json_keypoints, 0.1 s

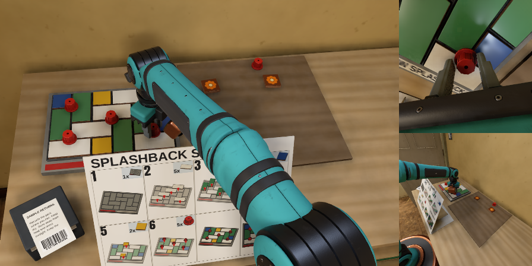R 725 103 49, 0 0 -100, 60 -80 0, 36. Base. Camera 112 231 884, 54 -24 -81, -32 -95 6
{"arm": {"points": [724.5, 102.7, 169.2, 707.7, 125.0, 49.2, 741.3, 80.1, 49.2]}, "base": [0.0, 0.0, 0.000]}

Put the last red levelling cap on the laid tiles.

{"arm": {"points": [725.5, 100.7, 197.7, 708.2, 122.6, 77.7, 742.6, 78.3, 77.7]}, "base": [0.1, -0.1, 0.000]}
